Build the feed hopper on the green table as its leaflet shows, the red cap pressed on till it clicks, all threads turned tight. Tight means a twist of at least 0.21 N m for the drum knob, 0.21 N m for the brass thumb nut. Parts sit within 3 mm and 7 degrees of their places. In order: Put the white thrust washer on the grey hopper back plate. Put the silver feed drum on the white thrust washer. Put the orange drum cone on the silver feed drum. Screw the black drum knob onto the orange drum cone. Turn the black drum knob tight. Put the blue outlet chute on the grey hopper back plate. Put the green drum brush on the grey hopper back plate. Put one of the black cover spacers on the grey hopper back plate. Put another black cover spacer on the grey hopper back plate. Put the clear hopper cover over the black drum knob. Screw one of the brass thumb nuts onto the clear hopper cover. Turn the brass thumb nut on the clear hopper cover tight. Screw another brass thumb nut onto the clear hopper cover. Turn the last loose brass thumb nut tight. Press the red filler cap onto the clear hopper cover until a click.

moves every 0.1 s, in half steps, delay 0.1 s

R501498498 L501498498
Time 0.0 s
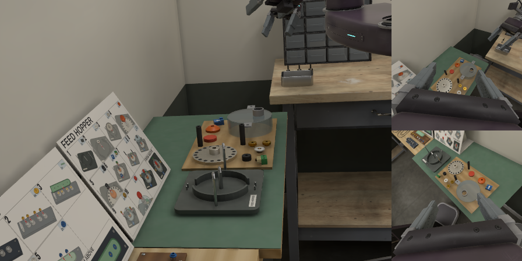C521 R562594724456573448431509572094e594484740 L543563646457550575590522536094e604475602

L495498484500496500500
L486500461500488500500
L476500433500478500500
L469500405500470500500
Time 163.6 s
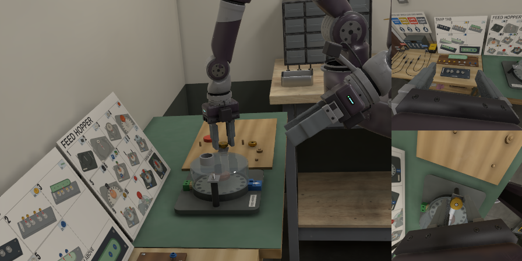C521 R505652616500600500591500541038e535531618 L531594475414551500513522597094e598506506

R502500501502390501500
R502500501500390500500
R502498501500414500500
R502498501499456502500
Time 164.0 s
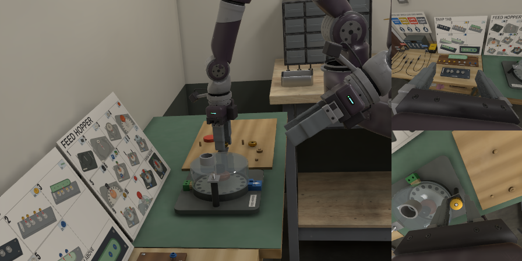C521 R505652616501600500535499594038e535531617 L531594475414551500513522597094e598506506

hold
hold
R502498501500500500463
hold
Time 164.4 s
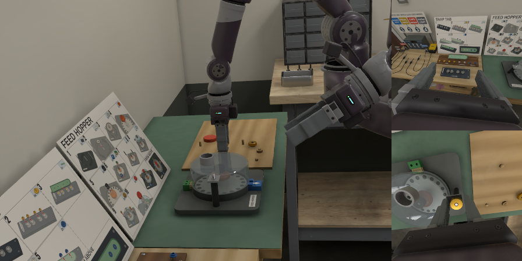C521 R505652616500600500516500599038e535531617 L531594475414551500513522597094e598506506

hold
hold
R501498503500526500500
R503498503500570500500
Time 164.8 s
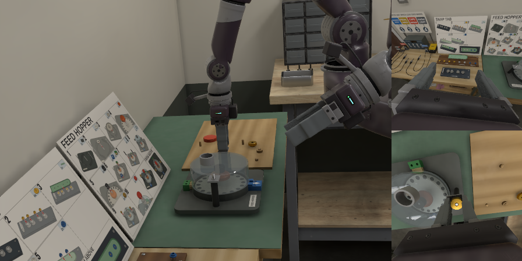C521 R505652616500600500517500599027e535531617 L531594475414551500513522597094e598506506

R503498503500604500500e496496499
R503498503500616500500
R503498503498616499500
R503498503498616499500
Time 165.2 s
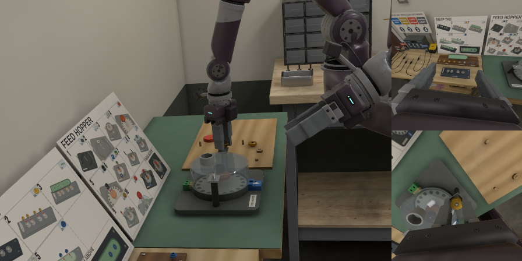C521 R505652616500600500578500563027e534530617 L531594475414551500513522597094e598505505

R503498503500618500500
R503498503500616500500
R503498503500616500500
R503498503500618500500
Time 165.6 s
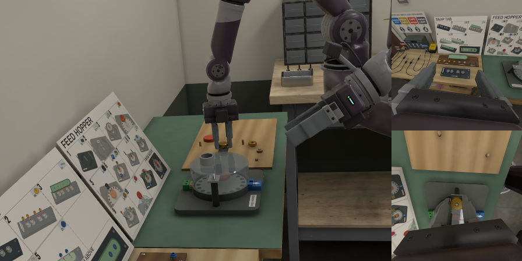C521 R505652616500600500599500485027e534530617 L531594475414551500513522597094e598505506

R503498503500618500500
R503498503500616500500
R503498503500616500500
R503498503500616500500
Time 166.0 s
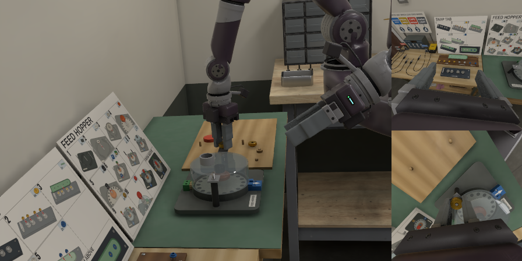C521 R505652616500600500555500417027e534531617 L531594475414551500513522597094e598505506

R503498503500618500500
R503498503500618500500
R503498503500616500500
R503496503500616500500
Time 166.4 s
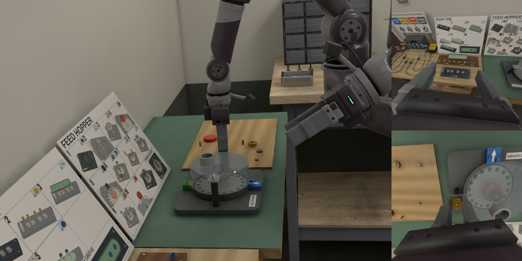C521 R505652616500600500475500403027e534531617 L531594475414551500513522597094e598505506

R503496503499618502500
R504496501499618502500
R504496501500616500500
R504496501498616499500
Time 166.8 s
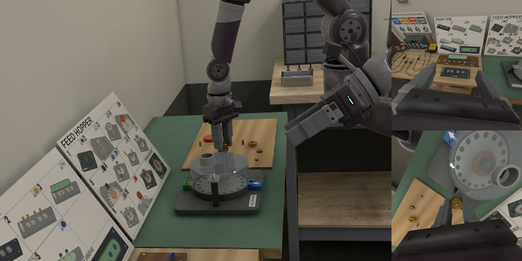C521 R505652616500600500411500454027e534531617 L531594475414551500513522597094e598505506

R504496501499618502500
R504496501500616500500
R504496501500616500500
R504496501500616500500
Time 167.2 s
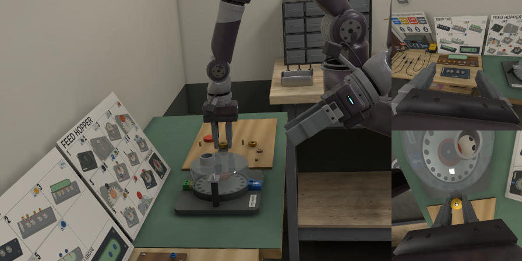C521 R505652616500600500403500525027e534531617 L531594475414551500513522597094e598505506

R504496501499616502500
R503496503499616502500
R501496503500592500500
R501496503500546500500
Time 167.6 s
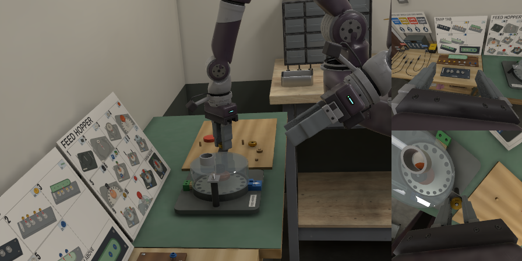C521 R505652616500600500462500592027e535531617 L531594475414551500513522597094e598505506

R501496503500512500500
R501496503500502500500
hold
hold
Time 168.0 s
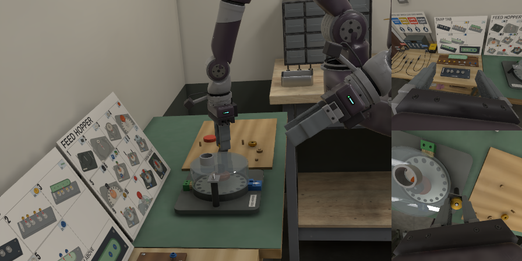C521 R505652616500600500473500596027e535531617 L531594475414551500513522597094e598505506

R501496503500498500510
hold
hold
hold
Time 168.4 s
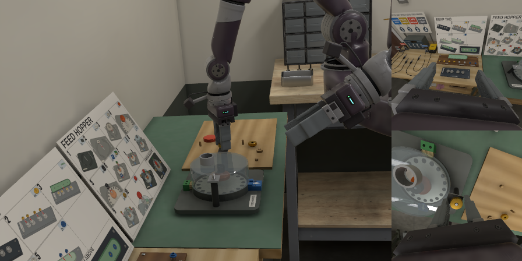C521 R505651616500600500473500596037e535531618 L531594475414551500513522597094e598505506

R502500501500476500500
R502498501500430500500
R502498501500398500500
R502498501500386500500
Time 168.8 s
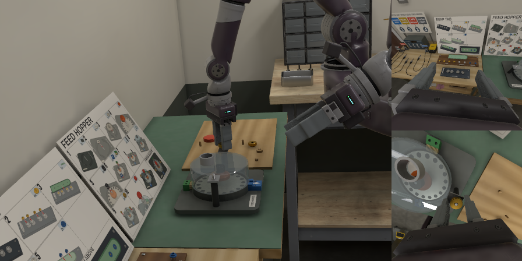C521 R505652616500600500444500583037e535531617 L531594475414551500513522597094e598505505

R504500501500384500500
R502498501500384500500
R502498501500384500500
R502498501500384500500
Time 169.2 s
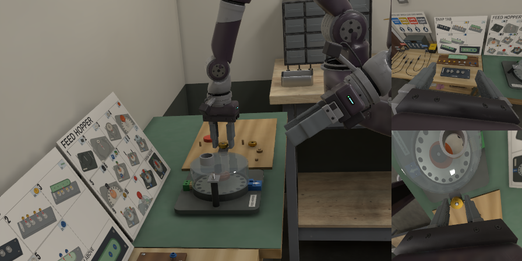C521 R505652616500600500401500514037e535531617 L531594475414551500513522597094e598505506

R502498501500384500500
R502498501500384500500
R502498501500386500500
R502498501500386500500
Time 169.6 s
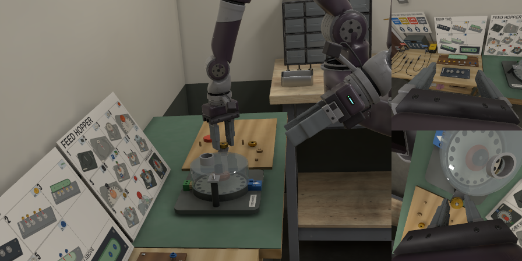C521 R505652616500600500423500436037e535531617 L531594475414551500513522597094e598505505

R502498501500384500500
R502500501500384500500
R501500503502384501500
R501498503502384501500
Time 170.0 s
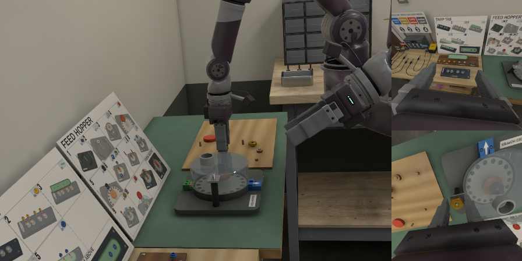C521 R505652616500600500496500400037e535531618 L531594475414551500513522597094e598505505

R502498501500384500500
R504498501500384500500
R504498501500386500500
R502498501502384501500
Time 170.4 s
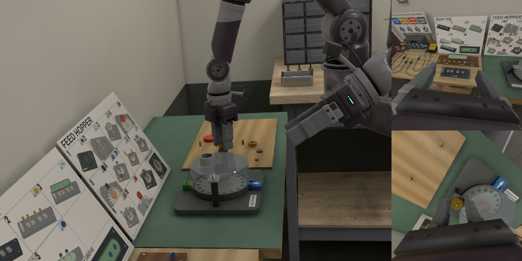C521 R505652616500600500564500423037e535531618 L531594475414551500513522597094e598505505

R500498500502384501500
R502498501500384500500
R502498501500386500500
R501498503500384500500e492496499 Le500502500
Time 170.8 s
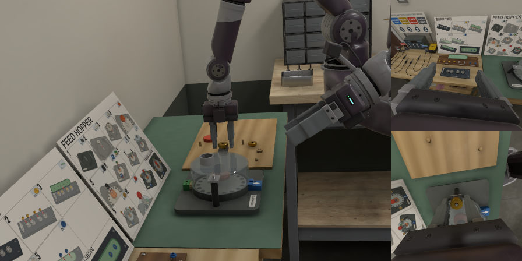C521 R505652616500600500600500506037e535531618 L531594475414551500513522597094e598505506

R501498503502384501500
R502500501502384501500
R502500501500384500500
R502498501500384500500
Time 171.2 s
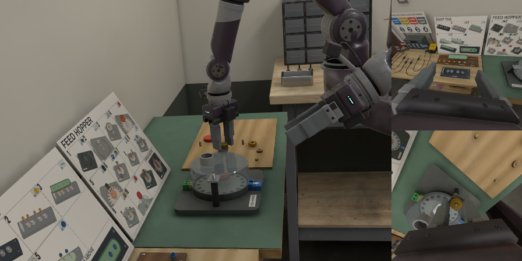C521 R505652616500600501570499571037e534530617 L531594475414551500513522597094e598505506

R502498501500410500500
R502498501500454500500
hold
hold
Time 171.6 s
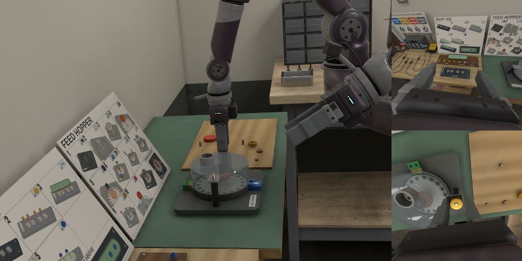C521 R505652616500600500515499599037e534530617 L531594475414551500513522597094e598505506

R502498501499502502463
hold
R504498501500500500500
hold
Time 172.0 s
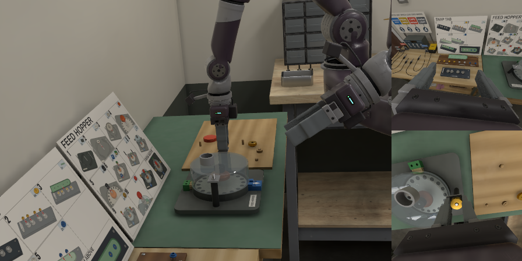C521 R505652616500600500516500599027e534530617 L531594475414551500513522597094e598505506

R503498503500524500500
R503498503500570500500
R503498503500604500500
R503498503498616499500
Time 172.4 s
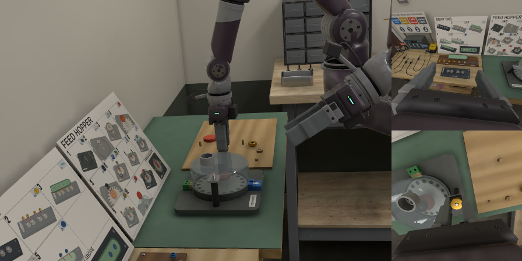C521 R505652616500600500546500589027e534530617 L531594475414551500513522597094e598505506

R503498503498616499500
R503498503500616500500
R503498503500618500500
R503498503500618500500
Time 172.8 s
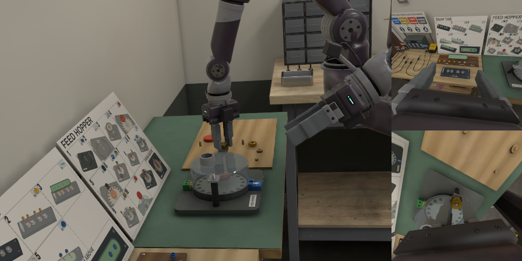C521 R505652616500600500596500527027e534530617 L531594475414551500513522597094e598505506

R503498503500618500500
R503498503500618500500
R503498503500616500500
R503498503500616500500
